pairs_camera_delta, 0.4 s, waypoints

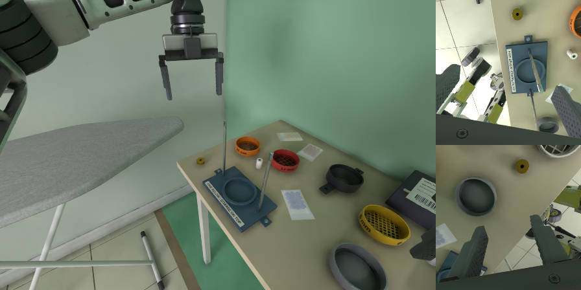R 257 154 207, 1 80 60, -16 59 -79, 52. L -56 -129 446, 3 86 50, 97 -15 20, 110. Base. Head 20 37. Camera 438, 0 -80 -60

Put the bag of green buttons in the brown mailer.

R: position x=+0 y=+0 z=+0 | L: position x=+0 y=+0 z=+0 rotation rx=+0.1 ry=+0.0 rz=+0.0 | base forward=+11 left=-1 turn_left=-14.9
